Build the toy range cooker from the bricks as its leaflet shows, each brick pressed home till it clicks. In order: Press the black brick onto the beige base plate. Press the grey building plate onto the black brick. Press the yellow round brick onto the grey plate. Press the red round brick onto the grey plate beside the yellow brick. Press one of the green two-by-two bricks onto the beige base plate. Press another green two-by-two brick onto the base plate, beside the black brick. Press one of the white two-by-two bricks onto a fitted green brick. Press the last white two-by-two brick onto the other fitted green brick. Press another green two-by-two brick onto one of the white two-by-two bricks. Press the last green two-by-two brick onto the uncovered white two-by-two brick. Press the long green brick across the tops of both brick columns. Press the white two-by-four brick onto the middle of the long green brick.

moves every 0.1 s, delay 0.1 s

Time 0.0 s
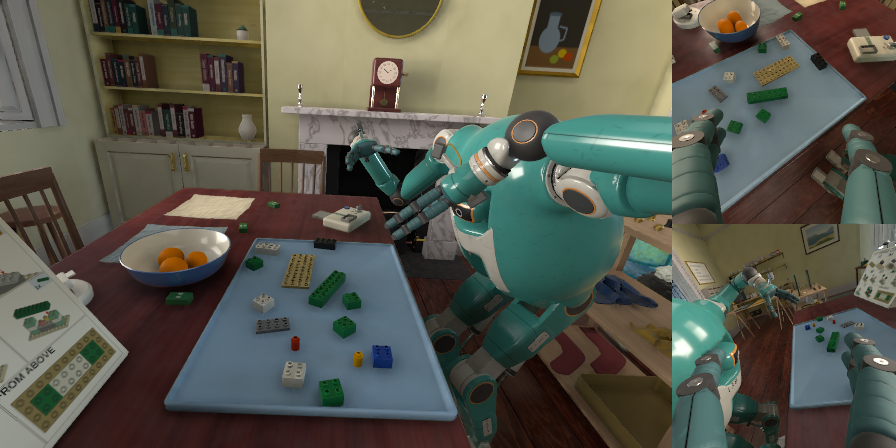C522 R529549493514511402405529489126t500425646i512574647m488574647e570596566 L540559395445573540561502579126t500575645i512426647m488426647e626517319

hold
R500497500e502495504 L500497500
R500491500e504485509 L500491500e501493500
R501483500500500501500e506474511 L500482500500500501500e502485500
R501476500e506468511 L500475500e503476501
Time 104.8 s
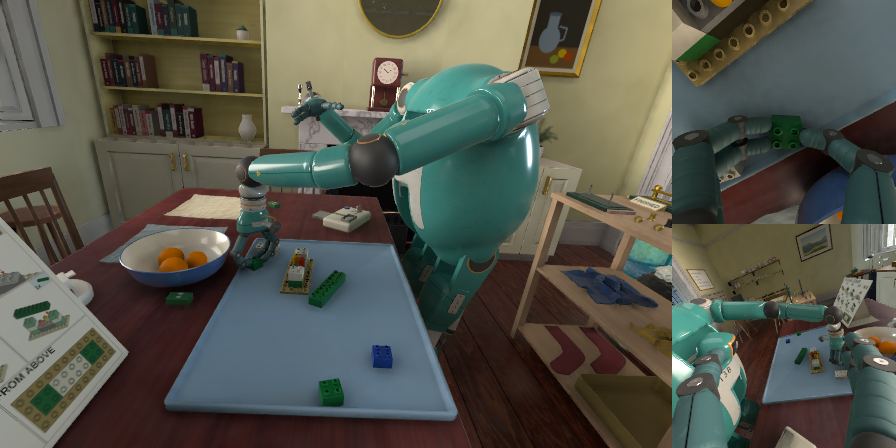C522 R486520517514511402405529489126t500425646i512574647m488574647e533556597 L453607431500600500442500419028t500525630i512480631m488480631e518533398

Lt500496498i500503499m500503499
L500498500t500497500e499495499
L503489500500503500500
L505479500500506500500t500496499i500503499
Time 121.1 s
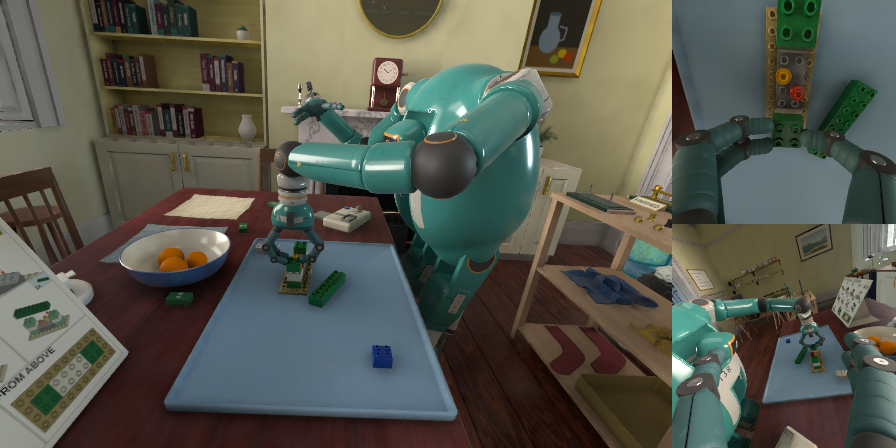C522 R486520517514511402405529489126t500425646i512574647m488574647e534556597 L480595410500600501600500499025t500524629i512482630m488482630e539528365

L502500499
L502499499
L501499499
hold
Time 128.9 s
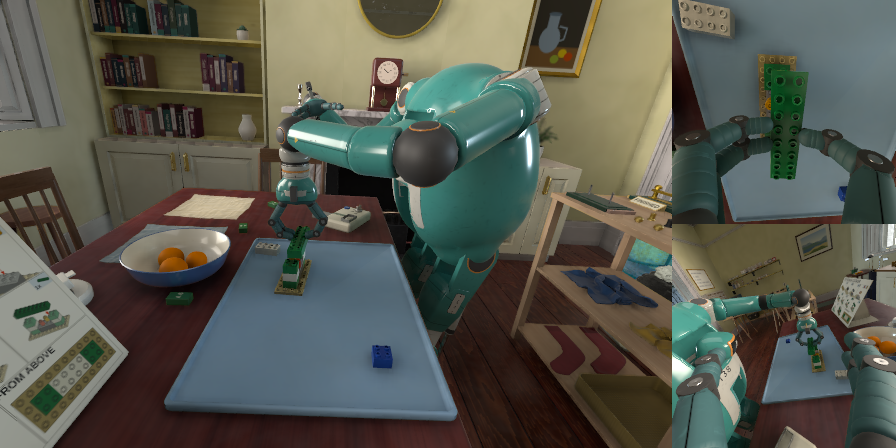C522 R486520517514511402405529489126t500425646i512574647m488574647e534556597 L480584421505600501600495498025t500523630i512481631m488481631e532525371

L499509501
L500506500t500489494i500509496m500509496
L500503500
L500502500t500488494i500510496m500510496
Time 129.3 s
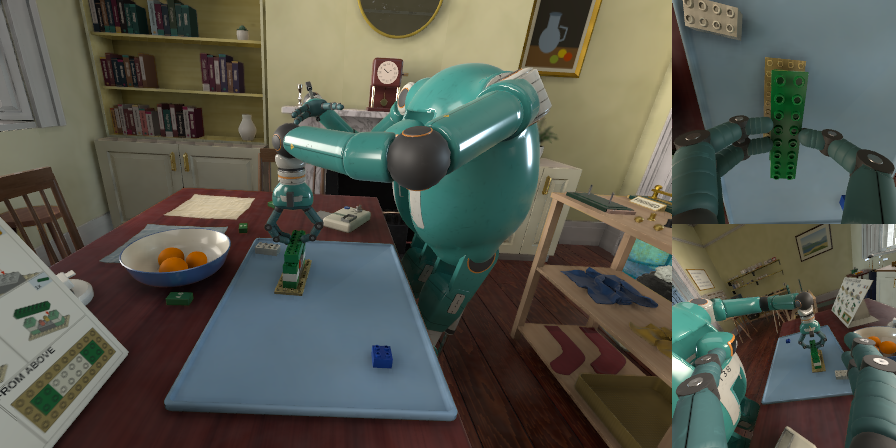C522 R486520517514511402405529489126t500425646i512574647m488574647e534556597 L479588422505600501600495498025t500523630i512481631m488481631e532527372

hold
Lt500487493i500511495m500511495
hold
Lt500485492i500511494
hold
L499500500499501502500i500512494m500512494
L499500500498503503500t500484491
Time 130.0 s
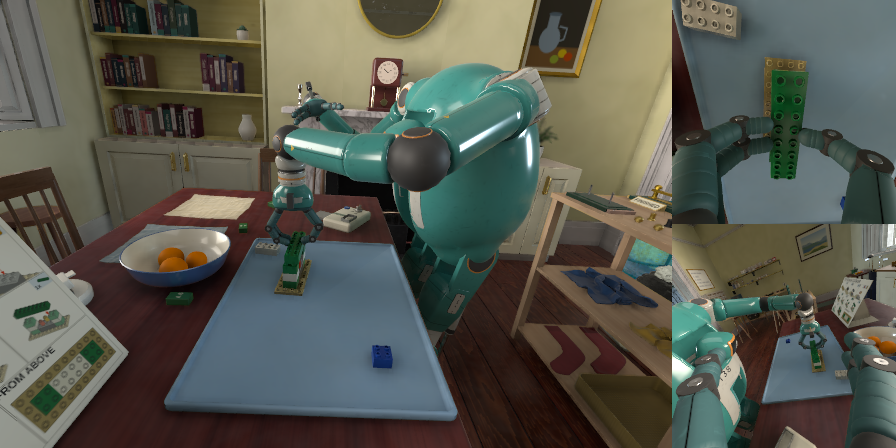C522 R486520517514511402405529489126t500425646i512574647m488574647e534556597 L479588422504600501600496498024t500523631i512482631m488482631e532527372

L499499500
Lt500483490i500513493m500513493
hold
hold
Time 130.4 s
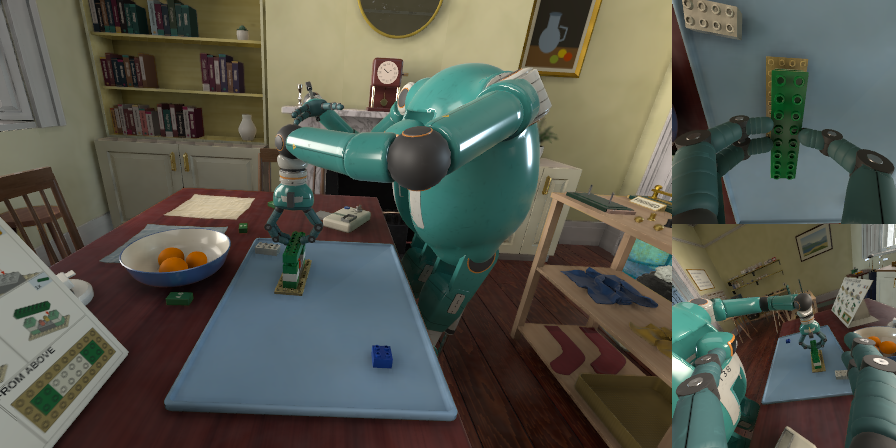C522 R486520517514511402405529489126t500425646i512574647m488574647e534556597 L479588422502600499600498496024t500523631i512482631m488482631e532527372

Lt500482489i500515492m500515492
hold
Lt500481488
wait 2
L500502501
L499503501500501499500
L499503500
L499502500
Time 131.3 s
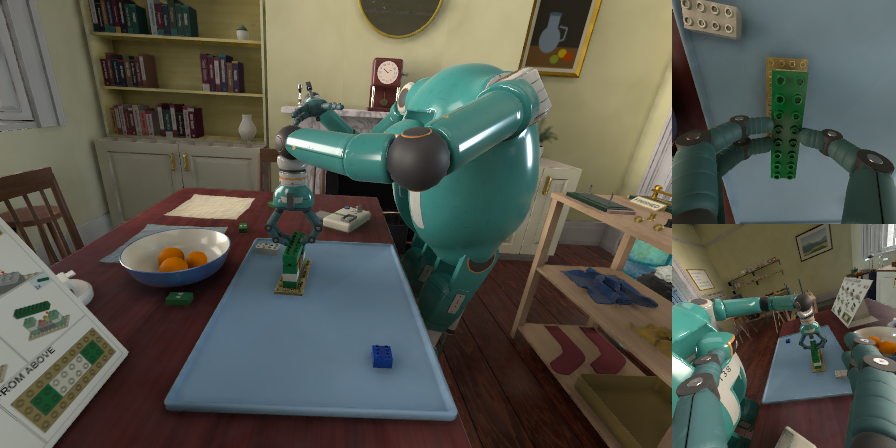C522 R486520517514511402405529489126t500425646i512574647m488574647e534556597 L479589422503600499600497495024t500523631i512482631m488482631e532527372

L500502500
L501503500
L501507500
L501511500
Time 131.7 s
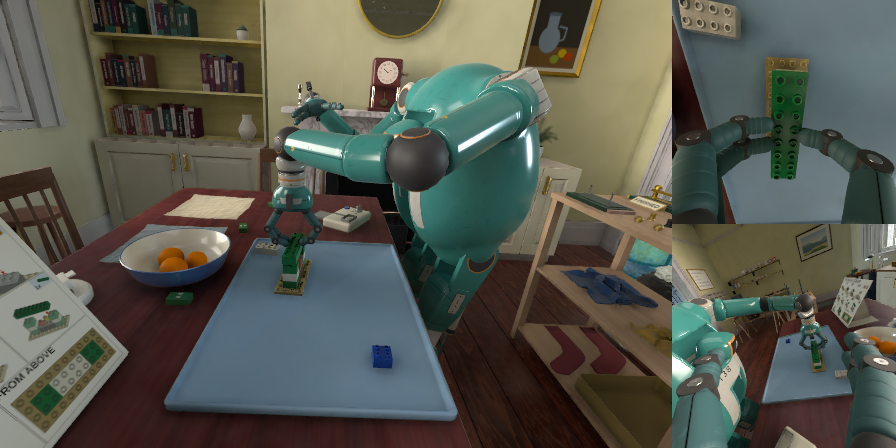C522 R486520517514511402405529489126t500425646i512574647m488574647e534556597 L478589422502600499600497495024t500523631i512482631m488482631e532527372

L501516500
L501519500
L502519499
R498500499 L499500499500500500500
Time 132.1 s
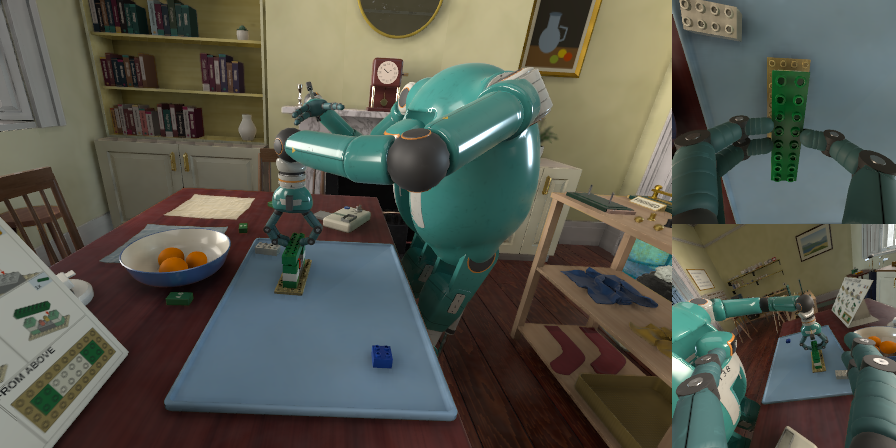C522 R486520517514511402405529489126t500425646i512574647m488574647e534556597 L478590423502600499600498495025t500525628i512482629m488482629e532528373

hold
hold
hold
hold
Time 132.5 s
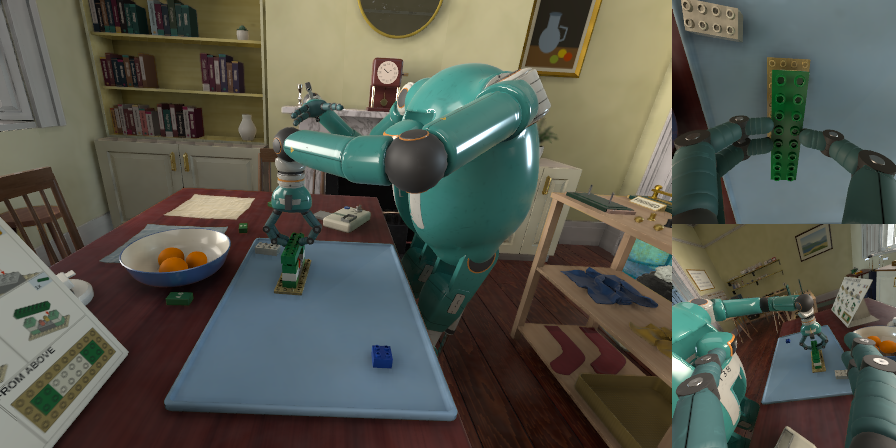C522 R486520517514511402405529489126t500425646i512574647m488574647e534556597 L478589423502600499600498495025t500524630i512482630m488482630e531528373

L500501498i500516492m500516492
L501500498
hold
hold
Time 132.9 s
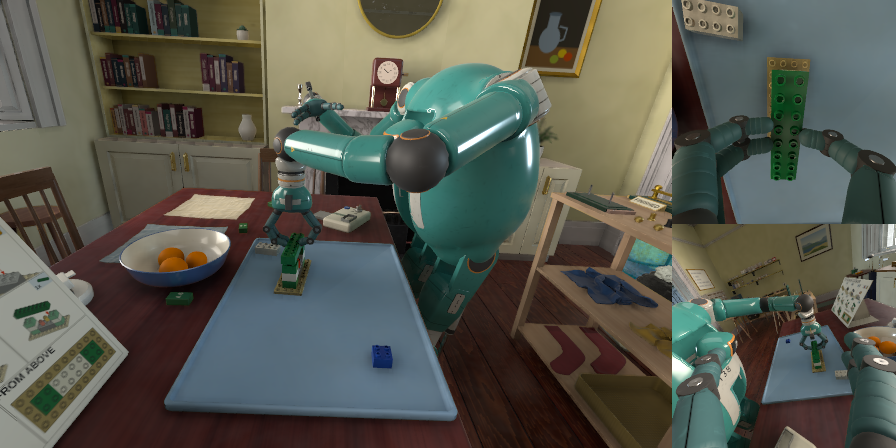C522 R486520517514511402405529489126t500425646i512574647m488574647e534556597 L478589422502600499600498495025t500524630i512482630m488482630e532528372

hold
L500501500
L500502500
L500503500
L500504500
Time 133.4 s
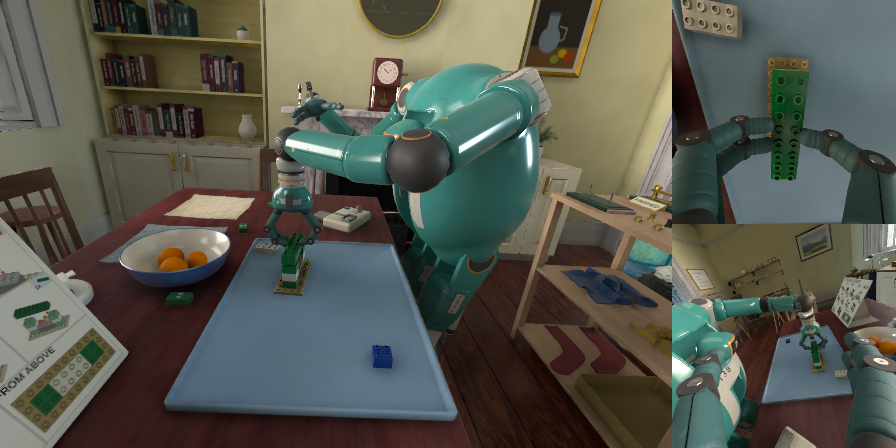C522 R486520517514511402405529489126t500425646i512574647m488574647e534556597 L478589422502600499600498495025t500524630i512482630m488482630e532528372

hold
L500505500
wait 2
L500503500
L500501500
L500500499
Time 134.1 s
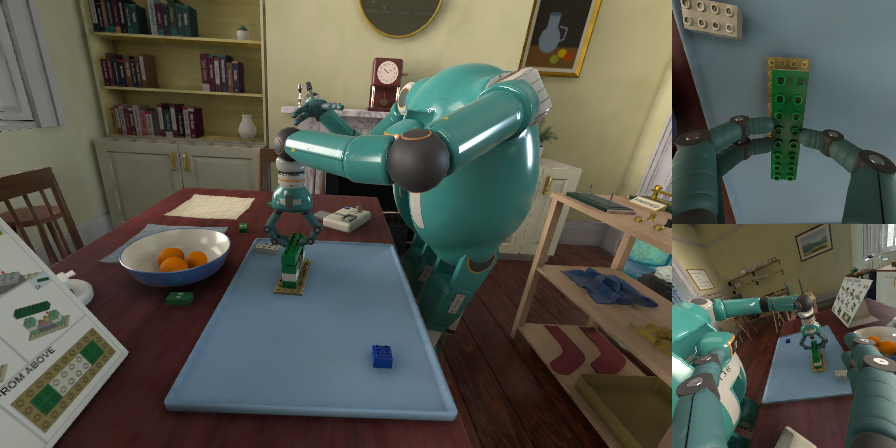C522 R486520517514511402405529489126t500425646i512574647m488574647e534556597 L478589422502600499600498495025t500524630i512482630m488482631e532528372

hold
hold
hold
hold
hold
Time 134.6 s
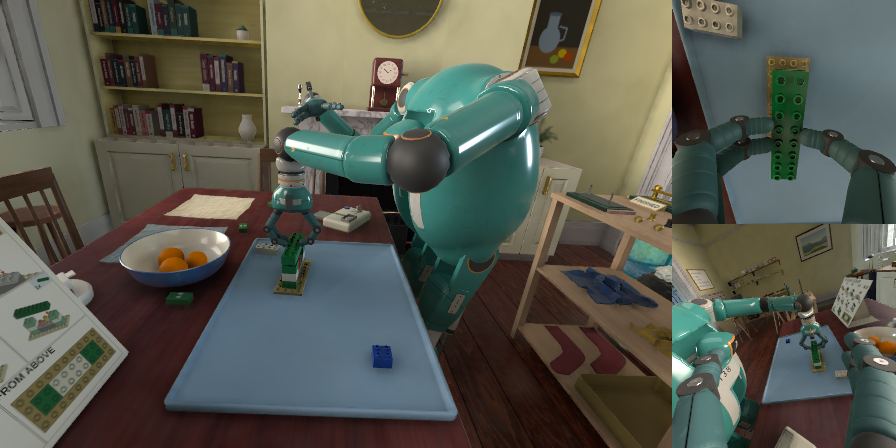C522 R486520517514511402405529489126t500425646i512574647m488574647e534556597 L478589422502600499600498495024t500524630i512482630m488482631e532528372

hold
L500499500
L501498500
hold
L500500500
hold
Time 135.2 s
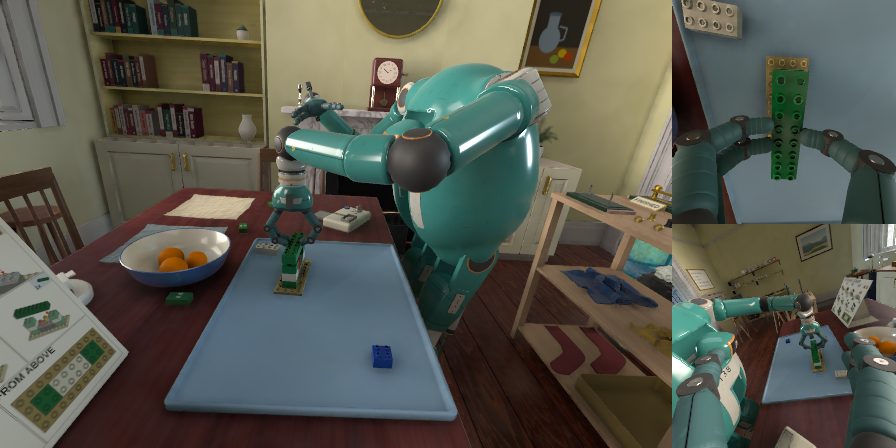C522 R486520517514511402405529489126t500425646i512574647m488574647e534556597 L478589422502600499600498495024t500524630i512482630m488482631e532527372

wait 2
L500500500500500498500
L500500501
L499501501
hold
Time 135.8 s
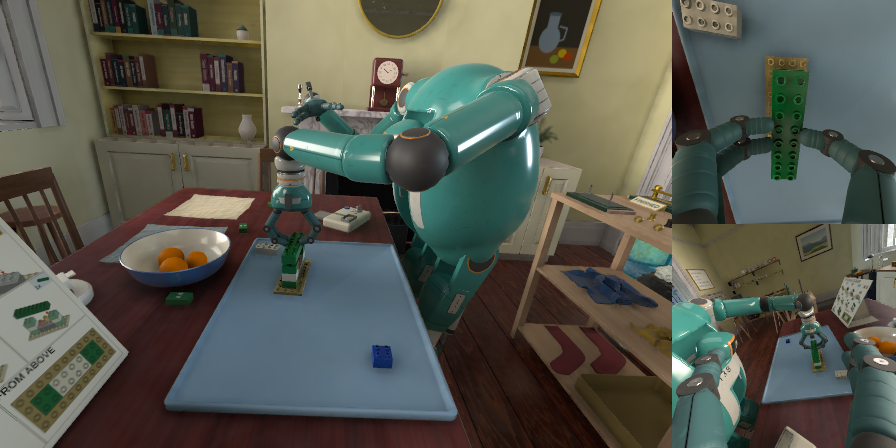C522 R486520517514511402405529489126t500425646i512574647m488574647e534556597 L478589422503600499600497495024t500524630i512482630m488482631e531527373

L500501500
L501502500
hold
L500502500
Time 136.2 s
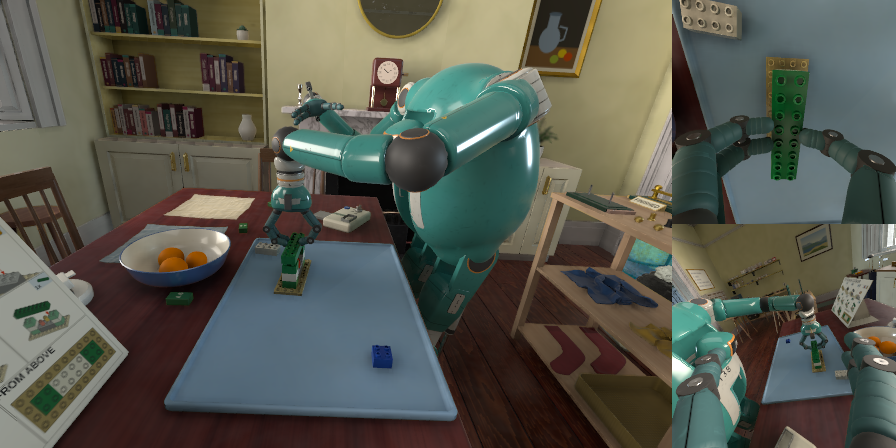C522 R486520517514511402405529489126t500425646i512574647m488574647e534556597 L478589422503600499600497495024t500524630i512482630m488482631e531528373

L500503500
hold
L500504499
hold
hold
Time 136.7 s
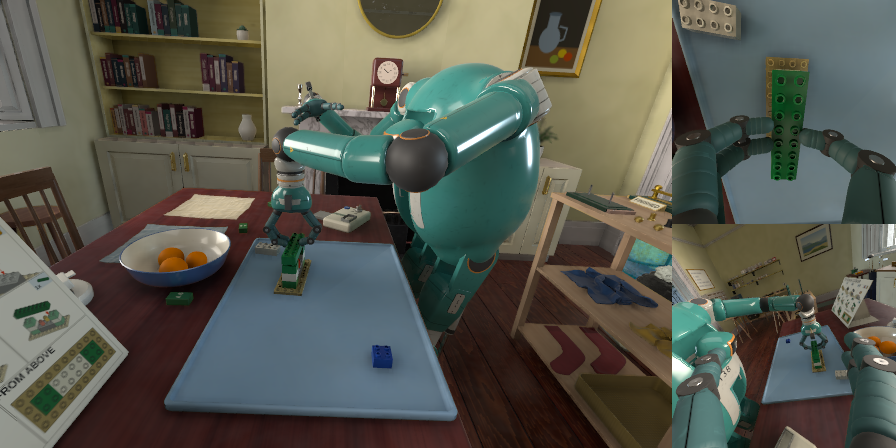C522 R486520517514511402405529489126t500425646i512574647m488574647e534556597 L478589422503600499600496495025t500524630i512482630m488482630e531528373

L500501500
L500499500
L500498499
hold
hold
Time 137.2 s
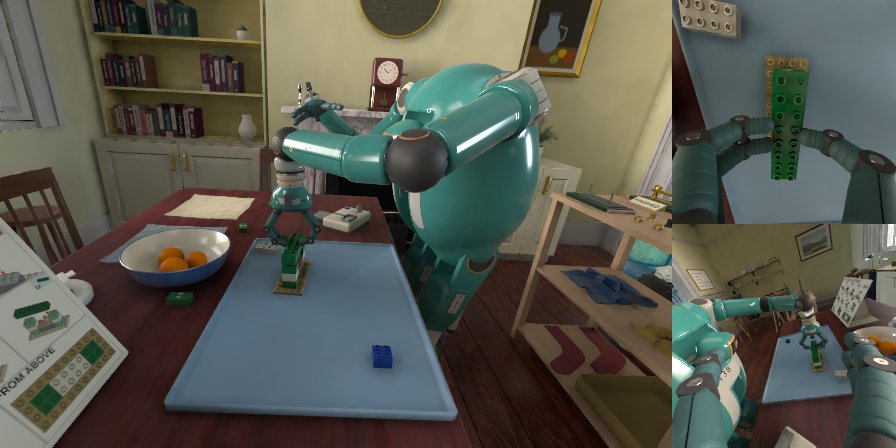C522 R486520517514511402405529489126t500425646i512574647m488574647e534556597 L478589422504600499600496495024t500524630i512482630m488482631e531528373

hold
L500501500
L500502500
L500503500
L500503500
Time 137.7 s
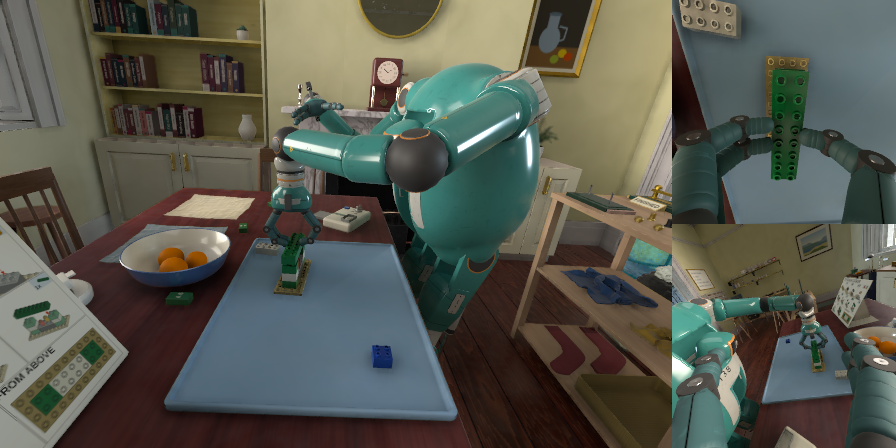C522 R486520517514511402405529489126t500425646i512574647m488574647e534556597 L478589422503600499600497495024t500524630i512482630m488482631e532528373

L500503500
hold
L500504500
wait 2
L500503500
L501502500
L501501501
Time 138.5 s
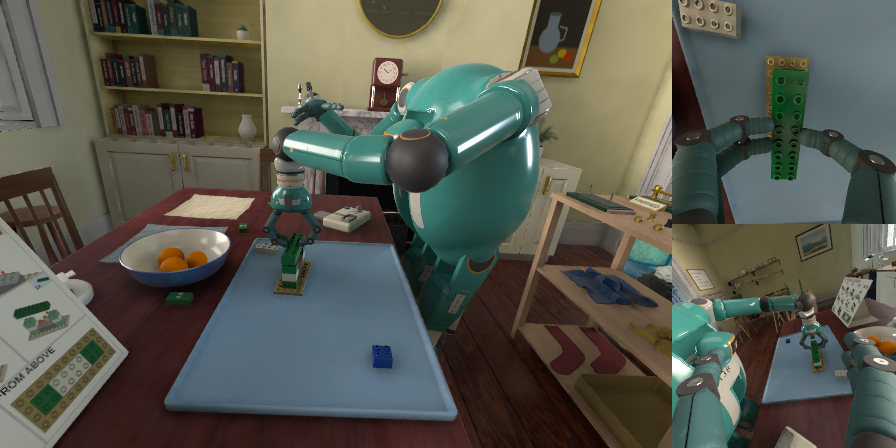C522 R486520517514511402405529489126t500425646i512574647m488574647e534556597 L478589422503600499600497495024t500524630i512482630m488482630e532528373

hold
L501502502
hold
hold
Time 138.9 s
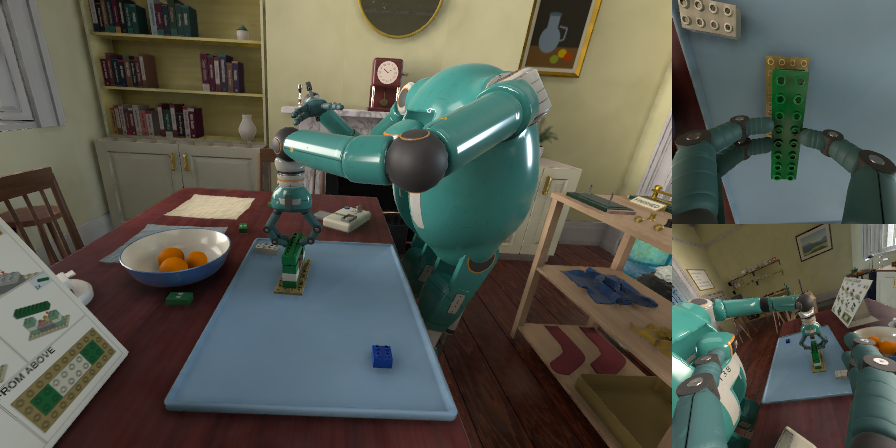C522 R486520517514511402405529489126t500425646i512574647m488574647e534556597 L478589422503600499600497495024t500524630i512482630m488482630e532528373

hold
hold
L500503500
hold
L500504499
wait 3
L500501499
L500499499
L501499500
hold
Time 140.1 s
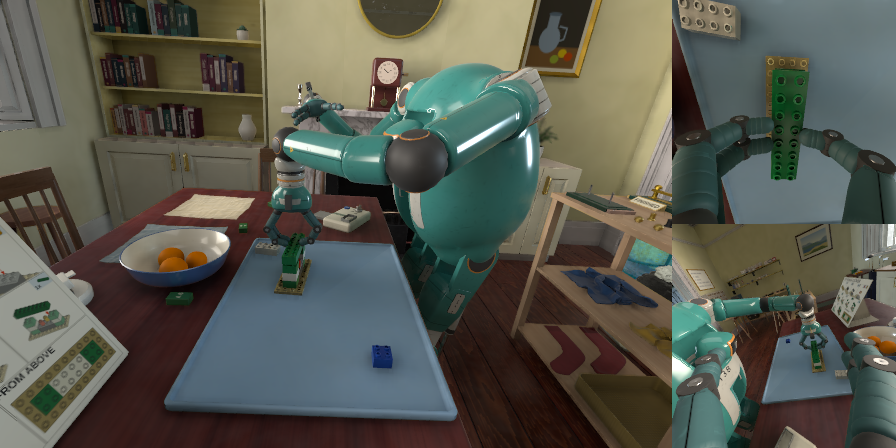C522 R486520517514511402405529489126t500425646i512574647m488574647e534556597 L478589422504600499600496495024t500524630i512482630m488482631e532528373

hold
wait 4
Lt500480488i500515493
L500500501
hold
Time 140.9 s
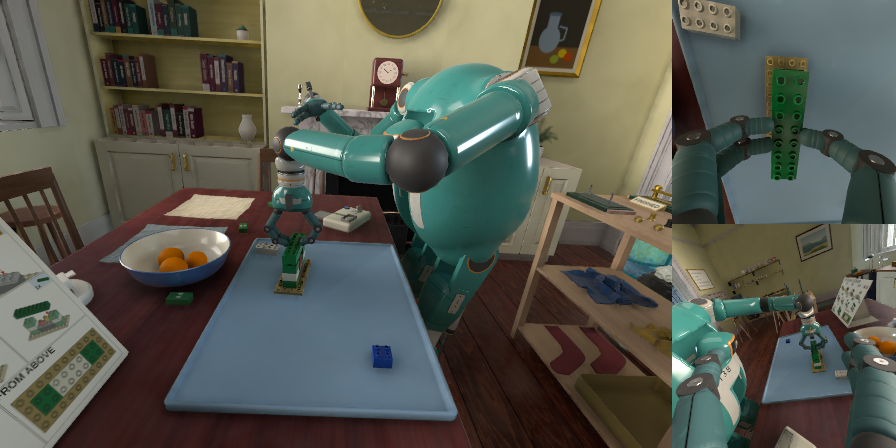C522 R486520517514511402405529489126t500425646i512574647m488574647e534556597 L478589422503600499600497495024t500524630i512482630m488482631e532528373

hold
L500501500
L500502500
hold
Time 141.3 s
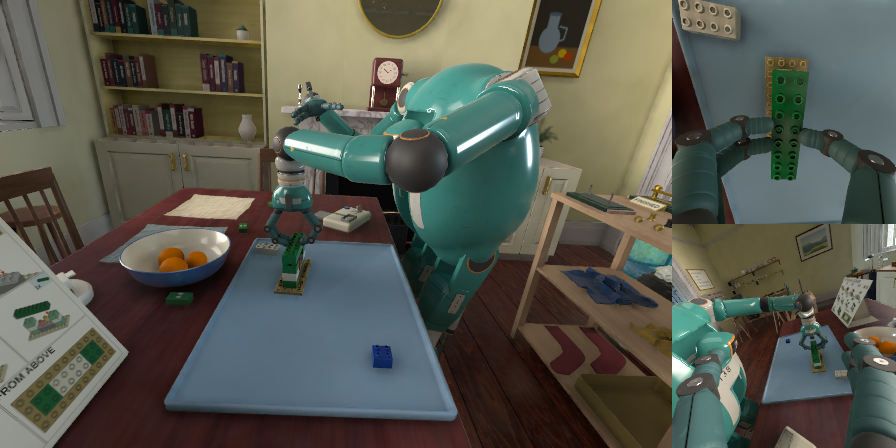C522 R486520517514511402405529489126t500425646i512574647m488574647e534556597 L478589422503600499600497495024t500524630i512482631m488482631e532528373

L500502500
L500502500
hold
L500503500
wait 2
L500506500
L500510500
L500515500
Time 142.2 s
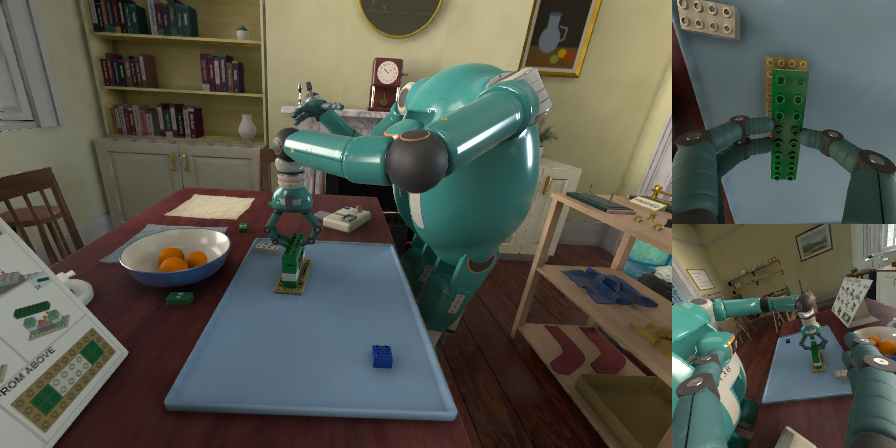C522 R486520517514511402405529489126t500425646i512574647m488574647e534556597 L478590422503600499600497495025t500524630i512482630m488482630e532528373

L500518500500500499500
L501517499
L499501500500500500500
R498500499
